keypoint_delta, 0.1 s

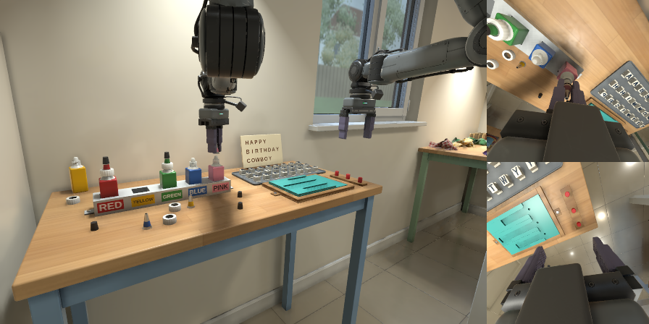R 387 88 839, 0 100 0, 95 0 31, 94. L -89 130 758, 0 100 0, 48 0 88, 16. Base. Camera 269, 0 22 98, 100 -2 0

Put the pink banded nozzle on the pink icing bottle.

R500500500 L500502500498500496502500504 B500500500
